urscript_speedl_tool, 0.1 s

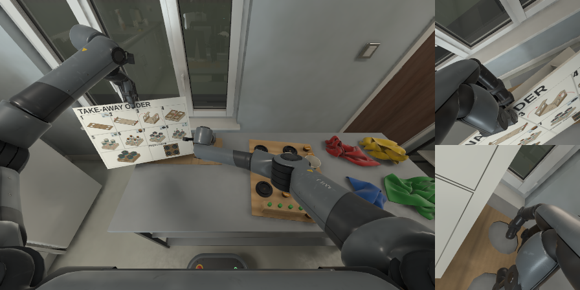R -55 625 536, 0 100 0, 18 0 98, 28, tips 18 16 107, 27 77 109, 6 44 75, -13 40 67. L -343 335 515, 6 94 -34, 20 -34 -92, 0, tips 17 -38 123, 24 -53 125, 6 -52 124, -13 -52 121. Base. Head 0 49. Camera 653, 0 75 66, 100 0 0

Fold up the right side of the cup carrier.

speedl(in_tool([-0.014, -0.011, 0.037, 0.00, 0.00, 0.00]), a=5) # right
rq_move(181) # right
set_thumb([0.000, 0.000, 0.000]) # right
set_index([0.000, 0.000, 0.000]) # right
set_middle([0.000, 0.000, 0.000]) # right
set_ring([0.000, 0.000, 0.000]) # right
speedl(in_tool([0.000, 0.000, 0.000, 0.00, 0.00, 0.00]), a=5) # left
rq_move(255) # left
set_thumb([0.000, 0.000, 0.000]) # left
set_index([0.000, 0.000, 0.000]) # left
set_middle([0.000, 0.000, 0.000]) # left
set_ring([0.000, 0.000, 0.000]) # left
set_base([0.000, 0.000, 0.00])
set_head([0.00, 0.00])
